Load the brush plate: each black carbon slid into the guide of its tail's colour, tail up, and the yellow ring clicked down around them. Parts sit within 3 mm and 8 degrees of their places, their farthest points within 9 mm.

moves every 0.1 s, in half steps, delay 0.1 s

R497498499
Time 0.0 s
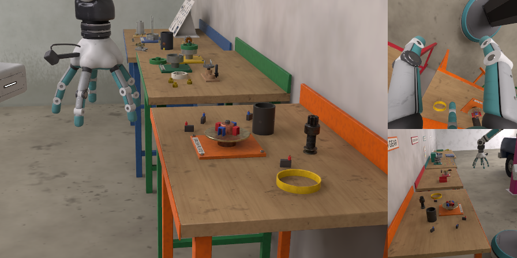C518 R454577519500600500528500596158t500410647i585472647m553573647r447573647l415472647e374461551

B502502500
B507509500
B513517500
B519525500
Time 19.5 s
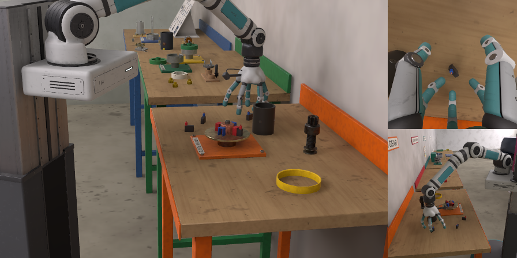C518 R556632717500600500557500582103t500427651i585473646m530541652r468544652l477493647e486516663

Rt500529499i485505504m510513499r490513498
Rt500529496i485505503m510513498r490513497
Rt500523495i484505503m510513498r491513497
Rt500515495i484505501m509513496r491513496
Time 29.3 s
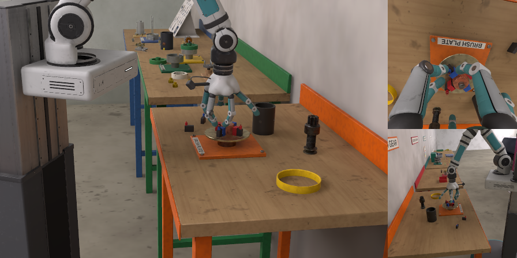C518 R524620637499600506564496577157t500474646i523493646m568594630r431595629l477493647e469473622

R459492565501538497500
R452500580499546496500
R448504585499550496500
R448512585501550497500
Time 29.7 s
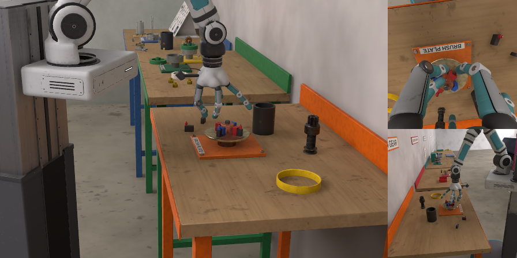C518 R517618650502600505582495557157t500474646i523493646m568594630r431595629l477493647e463470628

R452524580501548497500
R455532578499548496500
R454540576501548497500
R455548573501546497500
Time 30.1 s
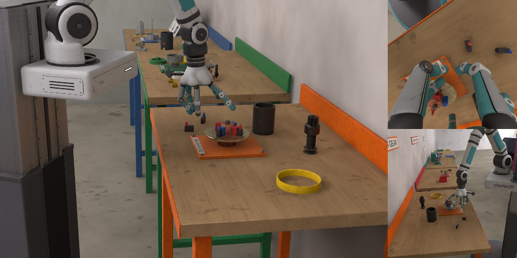C518 R507623669507600502597493523157t500474646i523493646m568594630r431595629l477493647e461472639

R466540557499536498500
R477526537500522500500
R487512516502512499500
hold
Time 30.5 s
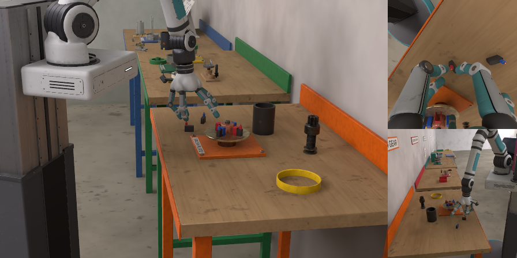C518 R500632682508600499600492497157t500474646i523493646m568594630r431595629l477493647e461478651

hold
hold
hold
hold
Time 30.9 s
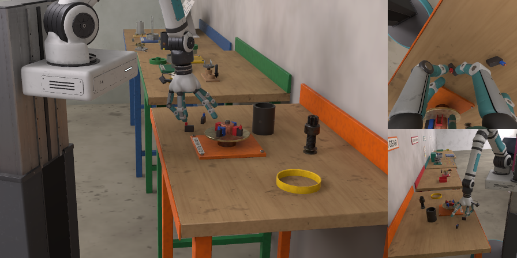C518 R499632683509600499599491495157t500474646i523493646m568594630r431595629l477493647e461478652

hold
R499500498
hold
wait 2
R500512500
